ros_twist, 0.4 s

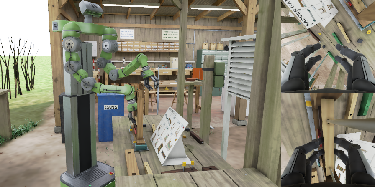R 500 60 850, 20 20 -96, 68 67 28, 19, tips 19 -17 146, 18 18 147, -18 18 147, -18 -17 147. L 511 254 1088, 39 11 -91, -92 2 -39, 37, tips 19 27 146, 18 -27 146, -18 -27 146, -18 28 146. Base. Camera 1523 -1254 1364, -59 78 -18, 80 60 1

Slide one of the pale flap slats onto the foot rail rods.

right_twist: {linear: {x: 0.000, y: 0.001, z: -0.051}, angular: {x: -0.01, y: 0.01, z: 0.00}}
right_gripper: {position: 0.004}
right_thumb: {thumb_x: 0.000, thumb_y: -0.003, thumb_z: -0.001}
right_index: {index_x: 0.000, index_y: 0.000, index_z: 0.000}
right_middle: {middle_x: 0.000, middle_y: 0.000, middle_z: 0.000}
right_ring: {ring_x: 0.000, ring_y: 0.000, ring_z: 0.000}
left_twist: {linear: {x: 0.000, y: 0.000, z: 0.000}, angular: {x: 0.00, y: 0.00, z: 0.00}}
left_gripper: {position: 0.037}
left_thumb: {thumb_x: 0.000, thumb_y: 0.000, thumb_z: 0.000}
left_index: {index_x: 0.000, index_y: 0.000, index_z: 0.000}
left_middle: {middle_x: 0.000, middle_y: 0.000, middle_z: 0.000}
left_ring: {ring_x: 0.000, ring_y: 0.000, ring_z: 0.000}
cmd_vel: {linear: {x: 0.000, y: 0.000}, angular: {z: 0.000}}
